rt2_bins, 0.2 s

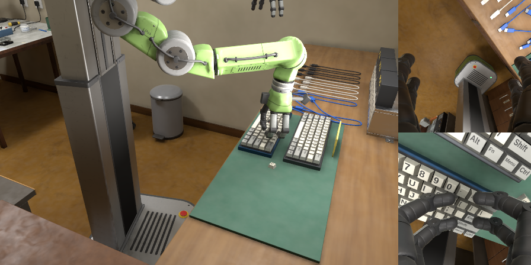R 479 -60 855, -8 -2 -100, 27 -96 -1, 20, tips 18 -18 130, 18 18 131, -18 18 131, -18 -17 131. L 425 476 1115, 0 0 -100, 56 -83 0, 126, tips 18 74 147, 18 -74 147, -18 -74 147, -18 74 147. Base. Camera 429 -938 1378, -17 84 -52, 98 20 0

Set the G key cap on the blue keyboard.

0 126 94 125 128 126 152 215 128 128 128 128 128 128 128 128 128 128 128 128 128 128 128 128 128 128 0 128 128 128 128 128 128 128 128 128 128 128 128 128 128 128
